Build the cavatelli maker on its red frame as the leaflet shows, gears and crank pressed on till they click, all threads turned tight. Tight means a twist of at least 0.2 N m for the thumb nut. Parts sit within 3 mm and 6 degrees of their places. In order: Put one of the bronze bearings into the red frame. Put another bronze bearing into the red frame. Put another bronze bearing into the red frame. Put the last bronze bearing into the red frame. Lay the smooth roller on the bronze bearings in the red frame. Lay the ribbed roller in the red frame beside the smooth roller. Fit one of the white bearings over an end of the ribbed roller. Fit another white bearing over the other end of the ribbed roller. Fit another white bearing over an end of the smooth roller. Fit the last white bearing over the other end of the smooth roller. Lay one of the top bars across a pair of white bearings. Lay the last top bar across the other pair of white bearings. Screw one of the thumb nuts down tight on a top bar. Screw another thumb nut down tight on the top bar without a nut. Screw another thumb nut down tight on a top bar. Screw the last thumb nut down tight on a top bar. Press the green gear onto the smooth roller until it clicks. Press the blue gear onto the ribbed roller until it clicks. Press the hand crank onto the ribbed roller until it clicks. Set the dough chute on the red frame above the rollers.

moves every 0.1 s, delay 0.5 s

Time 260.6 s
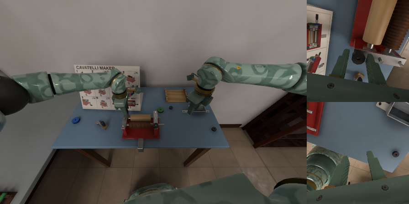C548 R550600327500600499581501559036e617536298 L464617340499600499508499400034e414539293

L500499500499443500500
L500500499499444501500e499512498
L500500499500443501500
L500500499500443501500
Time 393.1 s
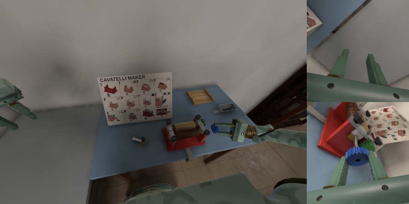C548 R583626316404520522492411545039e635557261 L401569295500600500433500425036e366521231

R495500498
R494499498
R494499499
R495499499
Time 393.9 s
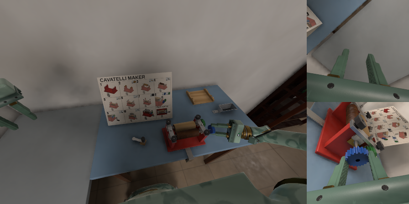C548 R578626316405520523492411545039e635556260 L401569295500600500433500425036e366521231

R494499499
R494500499
R494500498
R494499498
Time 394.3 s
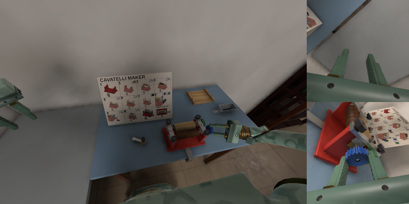C548 R576626315405520523492411545039e635556260 L401569294500600500433500425036e366521231

R495499499
R495500499
R494500498
R494500498
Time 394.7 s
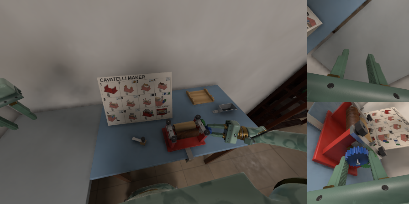C548 R574626315405520523492411545039e635556260 L401569294500600500433500425036e366521231

R493500498
R491499498
R489499497
R487499497
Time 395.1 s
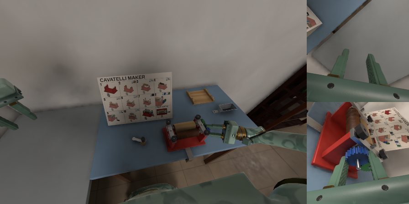C548 R571626314405520523492411545039e635556260 L401569294500600500433500425036e366521231

R485499496
R483499496499499501500
R481500496
R498499499500499500500
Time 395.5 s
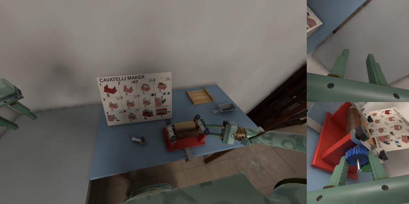C548 R570626314405520523492411544039e634556260 L401569294500600500433500425036e366521231

hold
hold
hold
hold
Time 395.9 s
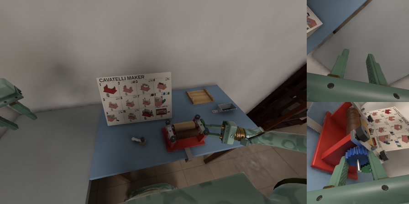C548 R569626314405520524492411544039e634555260 L401569294500600500433500425036e365521231

hold
R499500499499499501500
R501500500
R502499500
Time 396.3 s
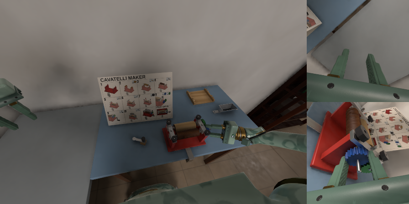C548 R571626314405521524492411544039e635555260 L401569294500600500433500425036e366521231

hold
hold
hold
hold
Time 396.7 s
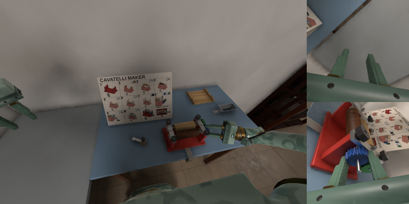C548 R570626314405520524492411545039e635556260 L401569294500600500433500425036e366521231

hold
R501499499
hold
hold
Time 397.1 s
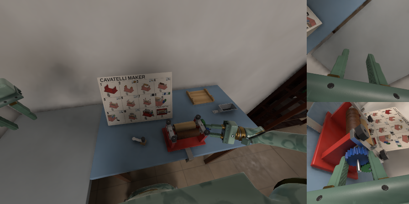C548 R571626314405520523492411545039e635556260 L401569294500600500433500425036e366521231

hold
R500499499500500501510
R500499499500500501508
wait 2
R508498497500499500500
R523495492
R532491481500495500500
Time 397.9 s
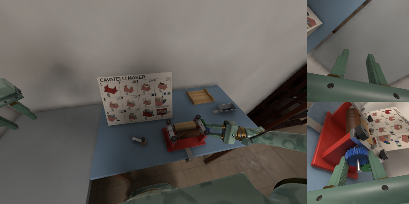C548 R571626314405520523492411545048e635556260 L401569294500600500433500425036e366521231

R532485469500487500500
R519480465500480500500
R498476469500476500500
R480477478500474500500
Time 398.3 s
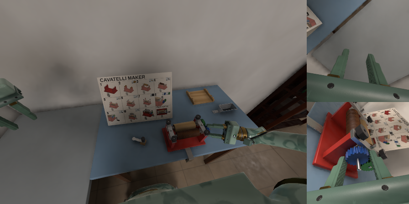C548 R574625313405520523492411545047e635556260 L401569294500600500433500425036e366521231

R471479485500474499500
R467483490500474497497
R466487493500475494500
R467490496501477491500
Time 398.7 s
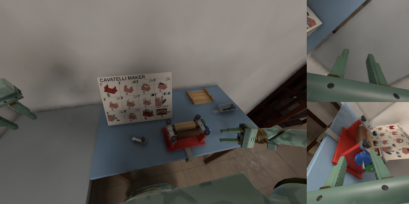C548 R584619301402520503483411543047e637547260 L401569295500600500433500425036e366521231

R469491497502478490500
R470493498503478489500
R470495499504478489500
R470497500505478489497
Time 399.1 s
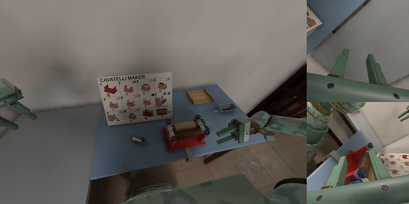C548 R572611296408523467466412533044e636547262 L401569295500600500433500425036e366521231

R469498501506478489500
R470498503507478489500
R470499503508478489500
R470500504509479490500
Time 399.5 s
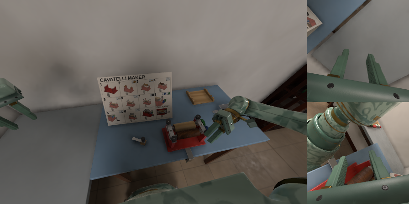C548 R559608295429537441444418515044e632557268 L401569295500600500433500425036e366521231

R469501504511478491500
R468502505512478492497
R468503506512478492500
R467503507513478493497
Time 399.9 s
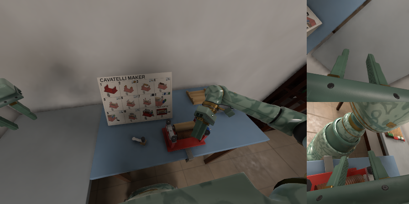C548 R546607296459553426431429488041e621568282 L401569294500600500433500425036e366521231

R467504508514478494500
R466505508514478495500
R465506509515479496500
R463507510516479498500
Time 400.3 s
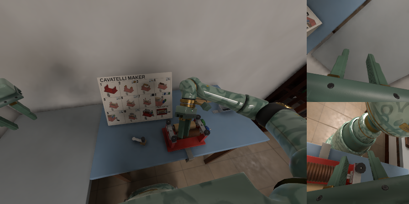C548 R533607298491568427432443455038e604570299 L401569294500600500433500425036e366521231

R461508510517479499500
R457511511518483499500
R450515511520490500500
R444519511519495501500
